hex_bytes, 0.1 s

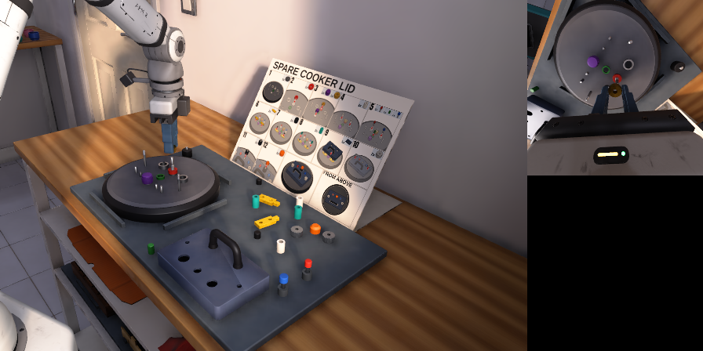R -197 430 909, -1 100 0, 9 0 100, 23. Base. Camera 557, 1 48 87, 100 -3 0

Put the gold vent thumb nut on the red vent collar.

7FF7FD818800800800FF5800800800
